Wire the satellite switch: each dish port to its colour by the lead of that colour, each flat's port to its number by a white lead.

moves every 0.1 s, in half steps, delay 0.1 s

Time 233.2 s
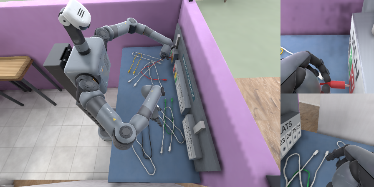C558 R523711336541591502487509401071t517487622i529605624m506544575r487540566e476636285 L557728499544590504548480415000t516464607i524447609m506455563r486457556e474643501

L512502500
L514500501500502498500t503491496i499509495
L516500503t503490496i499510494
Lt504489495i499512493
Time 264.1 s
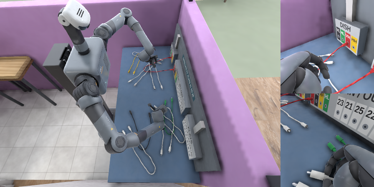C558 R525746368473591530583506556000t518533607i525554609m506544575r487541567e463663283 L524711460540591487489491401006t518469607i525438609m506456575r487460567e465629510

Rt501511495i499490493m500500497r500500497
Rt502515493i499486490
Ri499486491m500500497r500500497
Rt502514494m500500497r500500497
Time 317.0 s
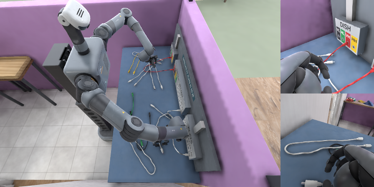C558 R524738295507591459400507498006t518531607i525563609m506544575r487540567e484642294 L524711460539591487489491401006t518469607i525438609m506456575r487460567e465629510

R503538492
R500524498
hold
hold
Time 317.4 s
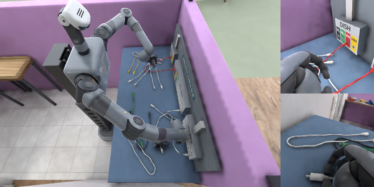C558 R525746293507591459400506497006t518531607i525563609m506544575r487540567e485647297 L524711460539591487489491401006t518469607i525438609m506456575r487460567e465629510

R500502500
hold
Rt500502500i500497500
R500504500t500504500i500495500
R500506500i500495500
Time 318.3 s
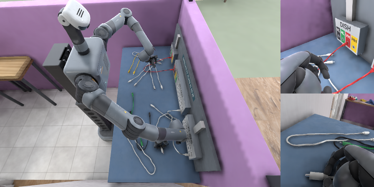C558 R525747293507591459400507497000t518535607i525555609m506544575r487540567e485648298 L524711460539591487489491401006t518469607i525438609m506456575r487460567e465629510

Rt500505497i499494496m500500498r500500499
Rt501511495i499489493m500500497r500500497
R500504500t502513494i499488493m500500497
Rt501508497i499492496m500500497r500500497
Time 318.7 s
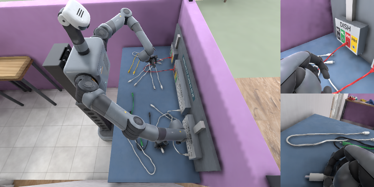C558 R525747293507591459400507497000t517536607i524553608m506544573r487541565e485648298 L524711460539591487489491401006t518469607i525438609m506456575r487460567e465629510

Rt502509496i500491495m500500497r500500497
R498500500t502511495i499490494m500500497r500500497
R500480500t502513494i499489493m500500497r500500497
R501456504500498500500t502512494m500500497r500500497
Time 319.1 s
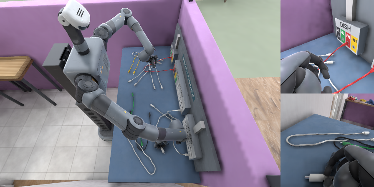C558 R525747293507591460400507497000t517536607i524552608m506544570r487541561e485648297 L524711460539591487489491401006t518469607i525438609m506456575r487460567e465629510

R505434527500492498500t502507497i500493496m500500497
R507422552500486498500m500500497r500501498
R513430574500476498500t502508497m500500497r500501498
R516446588501466496500t502509496i499491495m500501498
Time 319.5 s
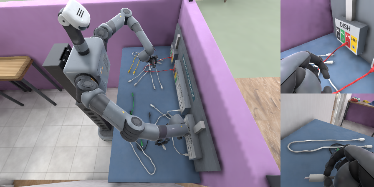C558 R526734298511591460401508491000t517536607i524552609m506544566r487541558e484638294 L524711459539591487488491401006t518469607i525438609m506456575r487460567e465629510

R519464595501462496500t502508496i499492495r500501499
R521472597501462496500t502510496i499491495
R520478599501460496500t502509496i499492495m500500499r500501499
R522484602503460496500i499493496e531484553
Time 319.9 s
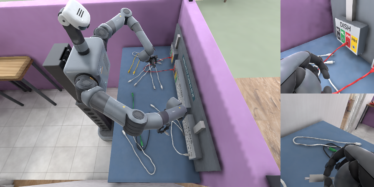C558 R530724318524591466407511465000t516536607i524552609m506545564r487542557e488632299 L524711460539591487489491401006t518469607i525438609m506456575r487460567e465629510

R526490602503460496500t502507497
R526494602503460496500
R528500601505458497500
R532506600506458499500
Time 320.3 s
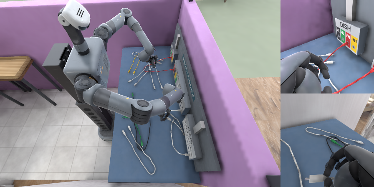C558 R536721341536590476422515439000t516536608i524552609m506545563r486543556e495630311 L524711460539591487489491401006t518469607i525438609m506456575r487460567e465629510

R537514594506460499500
R540524589505462497500t502508496
R539532564504474499500t502510495i499491494m500500501
R532532536502486498500t503511494i499490493
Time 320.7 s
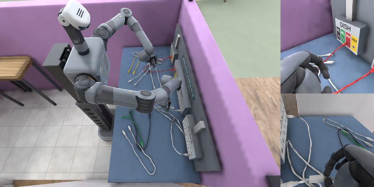C558 R544724362541591491444518419000t516536608i524552609m506545563r486543556e499633325 L524711460539591487489491401006t518469607i525438609m506456575r487460567e465629510

R518522512t503513494i499488493
R506508501t503512494i499490493
Rt503507497i500493497m500500499
hold
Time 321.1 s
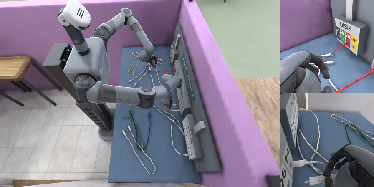C558 R548728367542591495449519416000t515537608i524552609m506545564r486543556e499636331 L524711460539591487489491401006t518469607i525438609m506456575r487460567e465629510

Ri499493496
R504502501t503508497
R523502498500502500500
R540502495500506500500
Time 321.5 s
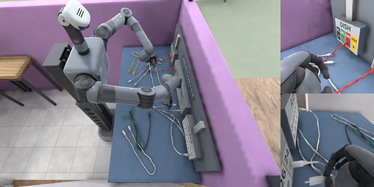C558 R548728367542590495449519416000t515536608i524552609m506545563r486543556e499636331 L524711460539591487489491401006t518469607i525438609m506456575r487460567e465629510

R531510496
R514518499
R504516501t503508496m500500501
R500508500
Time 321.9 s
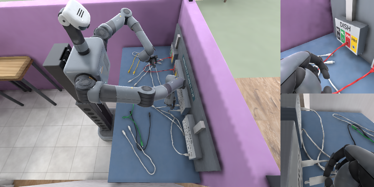C558 R554729366542591494447519417000t515536608i524552609m506545563r486543556e499639335 L524711460539591487489491401006t518469607i525438609m506456575r487460567e465629510

hold
hold
hold
R502502498
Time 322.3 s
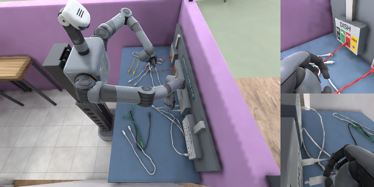C558 R554730366542590494447519417000t515536608i524552609m506545564r486543556e499640335 L524711460539591487489491401006t518469607i525438609m506456575r487460567e465629510

R504502499
R506504499
R508502499
R512502500
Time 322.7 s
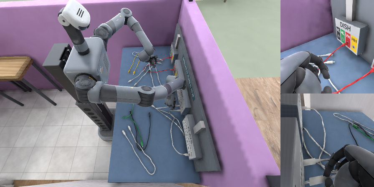C558 R556730366542590494447519417000t515536608i524552609m506545564r486543556e499640335 L524711460539591487489491401006t518469607i525438609m506456575r487460567e465629510

R512502500
R510500500t503509496i499492495
R510496500t504510495i499490494
R512496502t504511494i499489493
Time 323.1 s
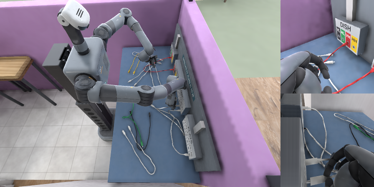C558 R557730366542591494447519417000t514537608i524552609m506545564r486543556e499641337 L524711460540591487488491401006t518469607i525438609m506456575r487460567e465629510

R512498502t505513494i499488492
Rt505514493i499486491
R510500500t505515492i499485490
hold
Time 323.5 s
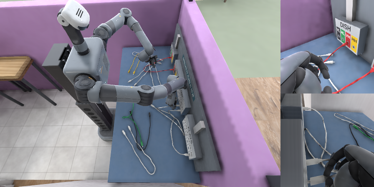C558 R557730367542591494447519417000t514538608i524552609m506545564r486543556e499640337 L524711459540591487488491401006t518469607i525438609m506456575r487460567e465629509

hold
hold
R514500503
R517500505
R519500506
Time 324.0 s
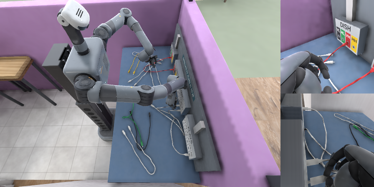C558 R557729366542591493447519417000t514538607i524552609m506545564r486543556e499641337 L524711459540591487488491401006t518469607i525438609m506456575r487460567e465629510

R521500506
R523502506
R527502507
R523502506
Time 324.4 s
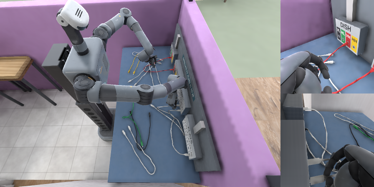C558 R559729367542591493447519418000t514539607i524553610m506545564r486543556e499641339 L524710459540591487488491401006t518469607i525438609m506456575r487460567e465629509

R525498507
R524500511
L506506503
R515500507
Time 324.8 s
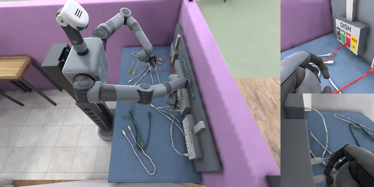C558 R559729367542591493446518418000t514541607i525555610m506545564r486543556e499642340 L523710459540591487488491401006t518469607i525438609m506456575r487460567e465629509

R506502503
R498502502
R492502501
R492502501t506513491i499482488
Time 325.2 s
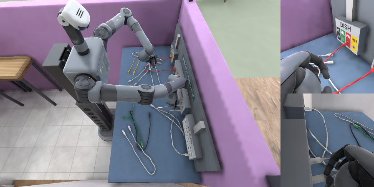C558 R559729367542590493447519418000t514540608i525554610m506545564r486543556e499641338 L524711460540591487489491401006t518469607i525438609m506456575r487460567e465629510

L500502500
hold
hold
R498500502t505513492i499486490r500500501 L500502500
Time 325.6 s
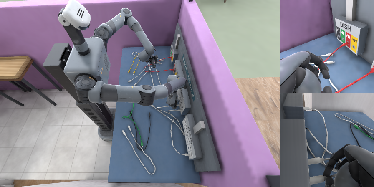C558 R558729367542590494447519417000t514539608i524552610m506545564r486543556e499640337 L524711460539591487489491401006t518469607i525438609m506456575r487460567e465629510

R500500502t504504496i500496495m500499505r500499505
R500498502500500500500t503494500i501507499m500498508r500500507 L498500500
R496494501t503491501i501511500m500500506r500498508
R485476503t503490501i501512501m500501506r500498506 L498502502
